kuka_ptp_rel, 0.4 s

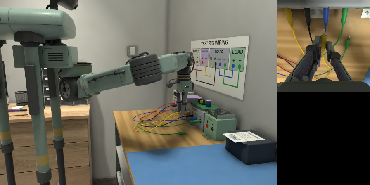R joints 50 105 -84 103 106 -93 52, 715 28 913, 0 -1 -100, 4 -100 1, 11. Torso joints 619. Base. Camera 343 -918 1194, 16 97 -19, 99 -16 0

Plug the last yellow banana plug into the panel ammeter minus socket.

PTP_REL {A1 -12.17, A2 0.98, A3 -1.90, A4 -4.59, A5 0.47, A6 0.70, A7 7.27}
GRIP(0.0)
SET_torso({t1 -0.9})
